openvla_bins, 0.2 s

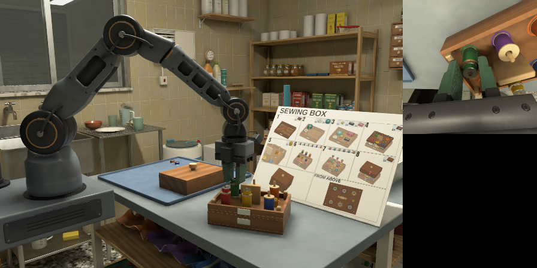R 92 121 966, 2 99 17, 81 8 -58, 26. Base. Camera 381, -2 -99 -17

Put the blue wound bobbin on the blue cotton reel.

124 109 134 128 131 129 72 128 128 128
